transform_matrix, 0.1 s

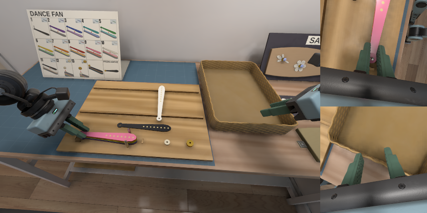R 489 -310 121, 42 29 -86, 56 -83 -1, 39. L 421 266 47, -1 -46 -89, -100 3 -1, 13. Base. Camera 215 4 431, 65 4 -76, 6 -100 0
right matrix: 0.712 0.564 0.419 0.489 0.482 -0.826 0.292 -0.310 0.510 -0.006 -0.860 0.121; gripper: 0.039
left matrix: -0.029 -1.000 -0.009 0.421 -0.887 0.030 -0.461 0.266 0.462 -0.006 -0.887 0.047; gripper: 0.013
base: 0.000 0.000 0.000

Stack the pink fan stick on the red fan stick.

left matrix: -0.025 -1.000 -0.016 0.421 -0.886 0.030 -0.462 0.266 0.462 0.003 -0.887 0.047; gripper: 0.024
